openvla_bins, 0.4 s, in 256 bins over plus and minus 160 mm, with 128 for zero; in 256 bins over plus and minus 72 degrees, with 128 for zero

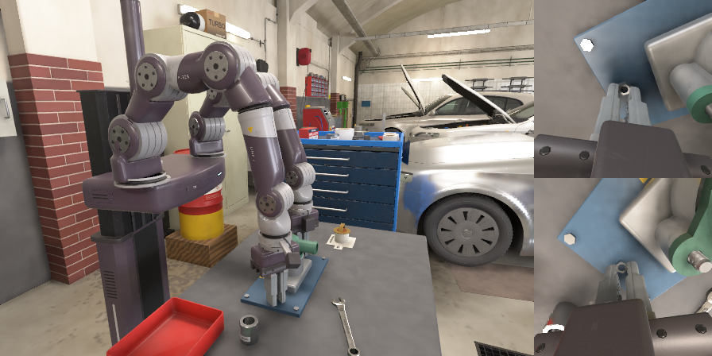R 19 260 678, 2 97 24, 85 -14 50, 12. L 95 210 882, 3 97 23, -85 14 -50, 12. Base. Camera 433, -2 -97 -23

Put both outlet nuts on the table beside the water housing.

129 128 128 128 128 128 65 128 128 128 128 128 128 65 128 128 128
